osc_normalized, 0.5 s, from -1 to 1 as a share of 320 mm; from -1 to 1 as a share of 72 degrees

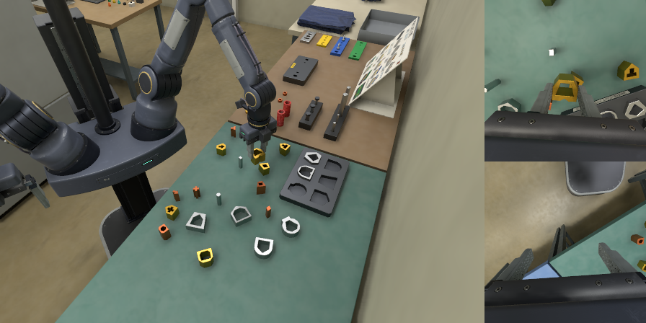R 352 -273 240, 0 0 -100, 0 100 0, 110. L 381 373 105, 0 -1 -100, -2 100 -1, 41. Base. Camera 950 -57 807, -58 38 -72, 55 83 -1

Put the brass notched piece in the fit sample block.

[-0.001, 0.001, 0.001, 0.000, 0.000, 0.000, -1.00, 0.277, 0.322, -0.017, 0.001, 0.002, 0.314, 0.43, 0.000, 0.000, 0.000]
